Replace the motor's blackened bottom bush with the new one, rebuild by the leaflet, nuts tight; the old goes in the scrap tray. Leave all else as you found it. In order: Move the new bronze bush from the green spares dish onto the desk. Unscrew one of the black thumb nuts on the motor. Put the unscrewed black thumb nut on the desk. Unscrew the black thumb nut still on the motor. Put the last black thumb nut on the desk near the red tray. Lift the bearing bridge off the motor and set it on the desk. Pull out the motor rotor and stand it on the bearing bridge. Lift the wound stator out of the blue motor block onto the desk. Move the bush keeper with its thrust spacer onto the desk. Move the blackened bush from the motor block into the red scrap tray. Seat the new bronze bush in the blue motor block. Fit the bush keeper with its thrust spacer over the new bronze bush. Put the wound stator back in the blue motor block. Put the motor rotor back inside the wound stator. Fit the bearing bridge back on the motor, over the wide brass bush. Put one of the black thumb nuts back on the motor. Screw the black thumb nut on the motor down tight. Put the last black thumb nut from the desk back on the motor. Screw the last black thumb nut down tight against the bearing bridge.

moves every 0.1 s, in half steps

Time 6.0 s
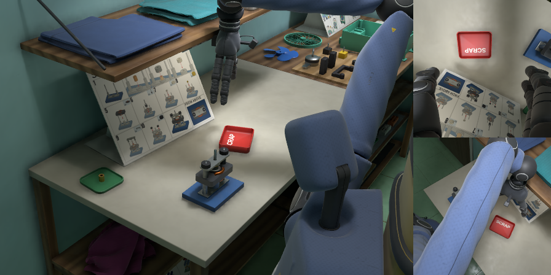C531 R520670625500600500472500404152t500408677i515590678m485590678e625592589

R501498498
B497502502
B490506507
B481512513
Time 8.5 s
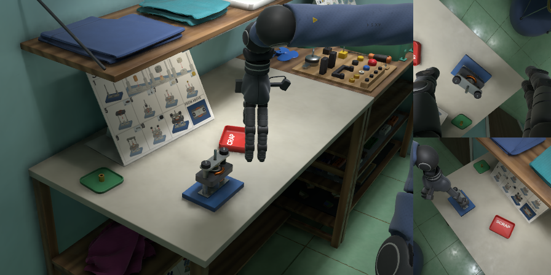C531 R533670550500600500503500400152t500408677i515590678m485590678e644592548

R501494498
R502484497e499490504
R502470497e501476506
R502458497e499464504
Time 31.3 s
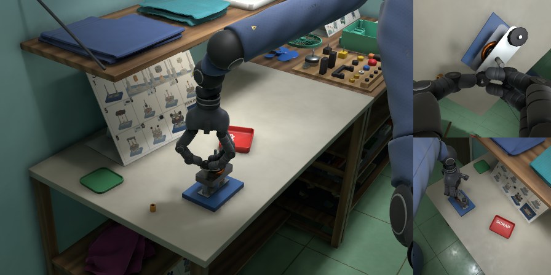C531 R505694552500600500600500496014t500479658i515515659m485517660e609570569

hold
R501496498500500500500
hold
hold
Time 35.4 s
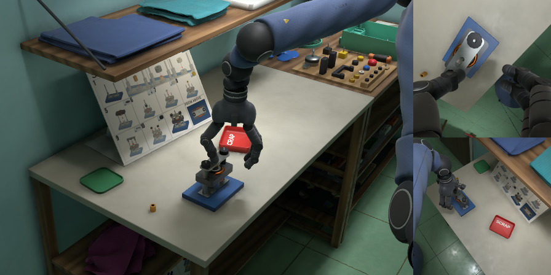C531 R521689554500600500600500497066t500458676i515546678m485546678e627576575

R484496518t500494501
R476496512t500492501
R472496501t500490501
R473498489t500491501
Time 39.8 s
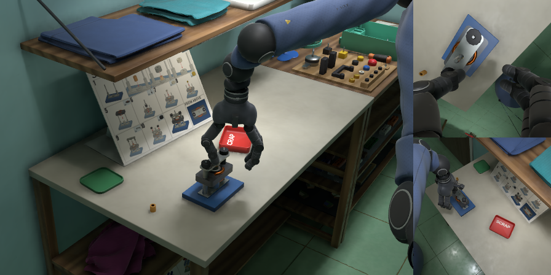C531 R521689553500600500600500497066t500458676i515546678m485546678e627576575

R488496521t500495500
R484496518t500494501
R476498512t500491501
R473498502t500490501
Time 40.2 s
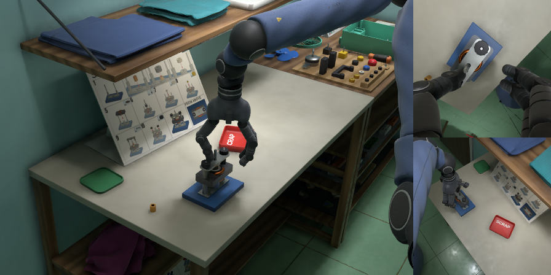C531 R517689556500600500600500496066t500457676i515546678m485546678e624576575

R473498489t500490501
R479496478t500490501
R485498471
R493498469
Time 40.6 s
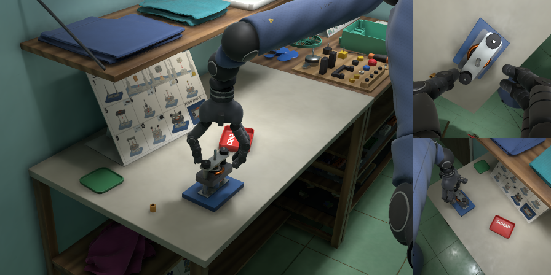C531 R513689552500600500600500496078t500446677i515546678m485546678e618574574

R501498470t500501500
R507496472499498502500t500503499
R514496475t500504499
R522498479t500505499
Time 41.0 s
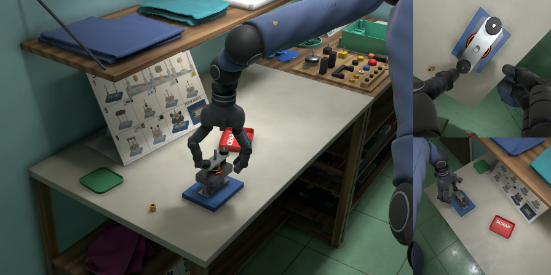C531 R514689547499600500600501497078t500446677i515546678m485546678e618574574

R527498485t500506500
R529498495t500507500
R529498508t500508500
R525498517t500508500
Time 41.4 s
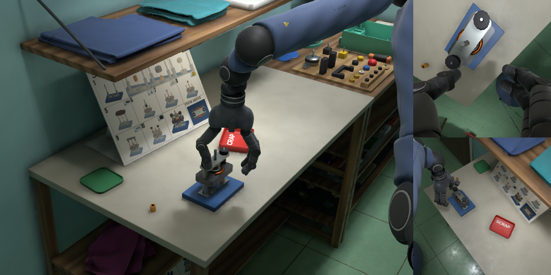C531 R519689546499600500600501498072t500452676i515546678m485546678e624576575

R518498526t500507500
R510500533
R501500531
R496498525t500496500
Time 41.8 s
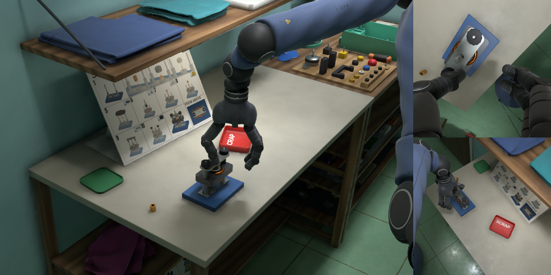C531 R521689553499600499600501497065t500459676i515546678m485546678e627577576

R490496520t500495500
R485496519t500493500
R477496513t500491501
R470496502t500490501
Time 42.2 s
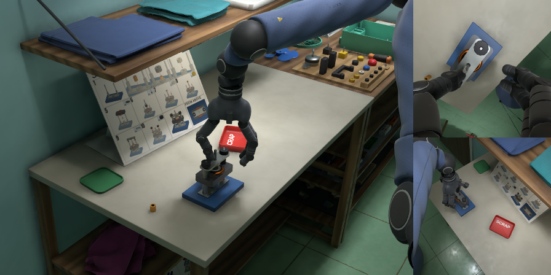C531 R517689556500600500600500497066t500458676i515546678m485546678e624577576

R473498489t500490501
R476498479t500490501
R481498470t500492501
R485498471
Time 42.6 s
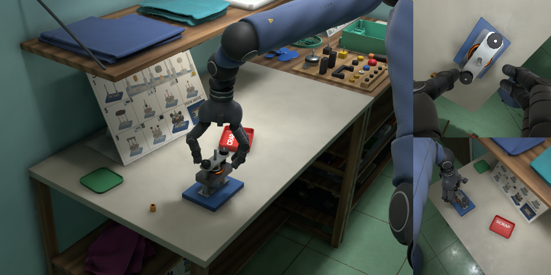C531 R512689552500600500600500496077t500447677i515546678m485546678e618575575

R491496483t500501500
Rt500504500
Rt500505500
hold
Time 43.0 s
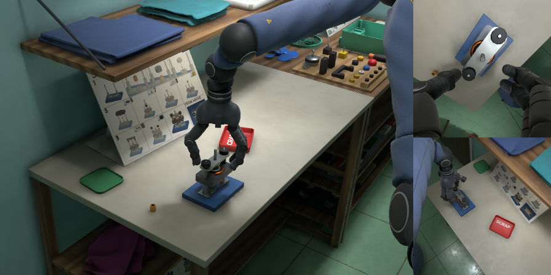C531 R511689551500600500600500497074t500450677i515546678m485546678e617575575

R504498495
R508498486t500502499
R513496477
R520496475
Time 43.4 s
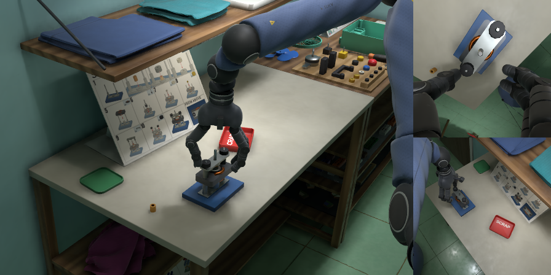C531 R512689548499600500600501497075t500449677i515546678m485546678e617575575

R526498477t500504500
R531498486t500505500
R532498497t500506500
R529498508t500507500
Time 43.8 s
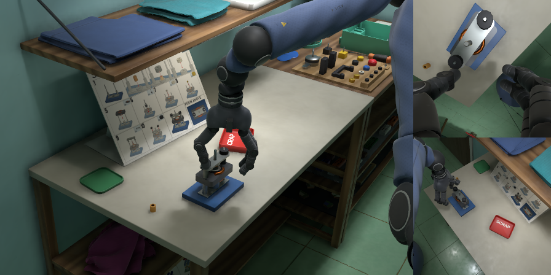C531 R518689546499600500600501498075t500449677i515546678m485546678e622576575

R526500518t500508500
R519500525
R511500531
R502498530t500498500
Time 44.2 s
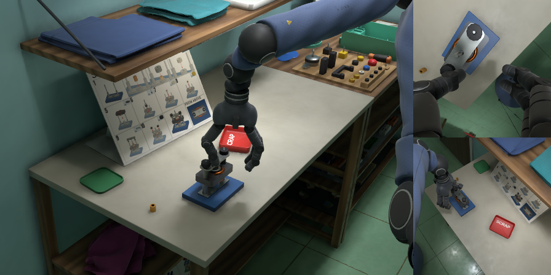C531 R521689551499600499600501498066t500458676i515546678m485546678e627577577

R496498525t500496500
R488496521t500495500
R484498518t500494500
R476498512t500491501
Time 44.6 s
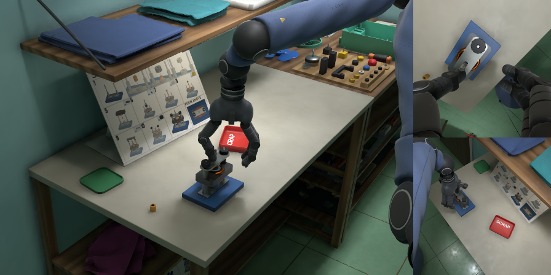C531 R519689556500600500600500497065t500458676i515546678m485546678e626577577

R472496503t500490501
R473498489t500489501
R477498477t500492500
R482498474
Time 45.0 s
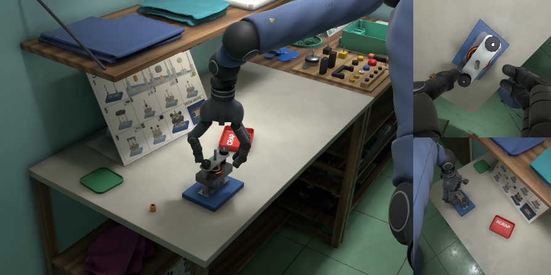C531 R513689554500600500600500497077t500447677i515546678m485546678e620576576

R486496476t500501500
R492496484t500503500
Rt500505500
hold
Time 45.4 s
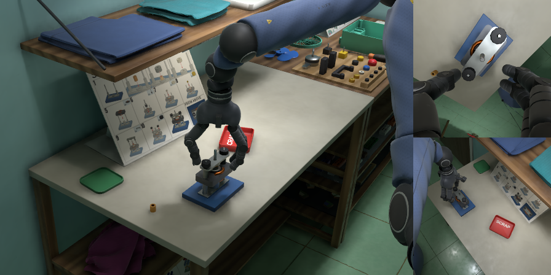C531 R511689551500600500600500497074t500450676i515546678m485546678e617575575

R501498498
hold
Rt500502500
R506496492
R510496480t500501500
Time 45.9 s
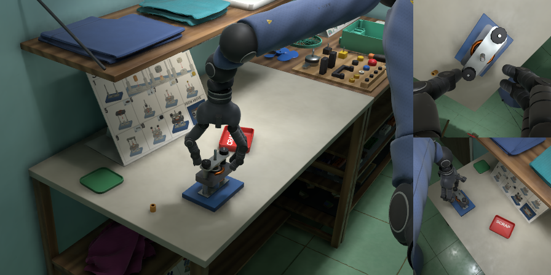C531 R511689551500600500600500497073t500451677i515546678m485546678e617576575

R517496475
R522498474501500498500
R528498481t500503500
R530498491t500504500
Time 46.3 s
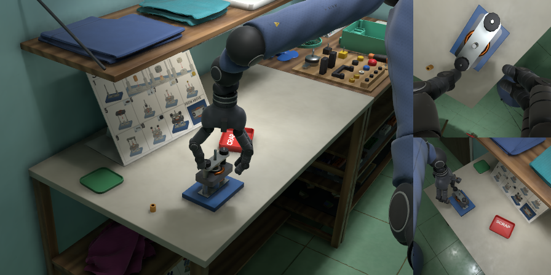C531 R515689546500600501600500497074t500450677i515546678m485546678e619575575

R530498503t500504500
R527498514t500504500
R521498522
R512498527t500499500
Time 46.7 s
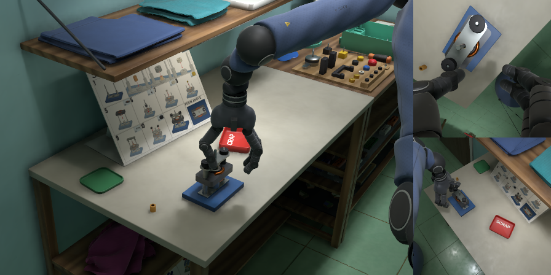C531 R521689548500600500600500498066t500457676i515546678m485546678e625577576

R505498526t500496500
R499496524t500494500
R493496522t500493501
R486498522t500492501
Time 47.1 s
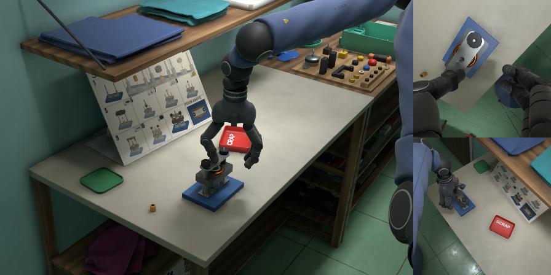C531 R521689554500600500600500497066t500458676i515546678m485546678e626578577

R478498516t500491501
R471498508t500491501
R468498498t500492500
R470498489t500495500
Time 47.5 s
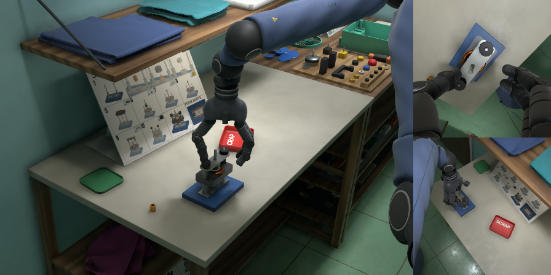C531 R515689556500600500600500496075t500449677i515546678m485546678e621577576

R476496479t500499500
R483496469t500503500
R484498475t500504500
R477498487t500504500
